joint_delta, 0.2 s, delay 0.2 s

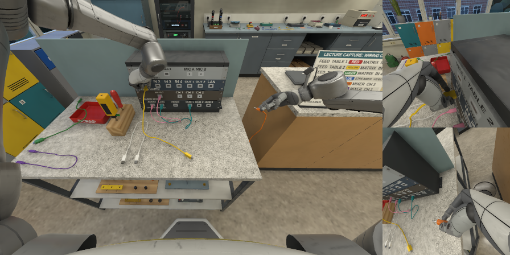R joints 78 87 -103 89 -20 47 -166, 597 -327 1027, -30 85 -43, 81 -1 -59, 1, tips 16 35 134, 19 58 136, 7 48 68, -11 47 60. L joints 116 44 -123 82 -95 77 -20, 729 240 1060, 49 0 -87, 7 -100 3, 7, tips 15 -31 134, 17 -61 135, 7 -48 68, -11 -47 60. Torso joints 713. Base. Head 0 48. Camera 135 -2 1410, 67 0 -74, 0 -100 0

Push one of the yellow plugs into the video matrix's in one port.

R500498500497501501500499t508516495i502483494m500500500r500501500 L495494501484501499492493t508467487i507531484m500500500r500500500 B500500500 E500499
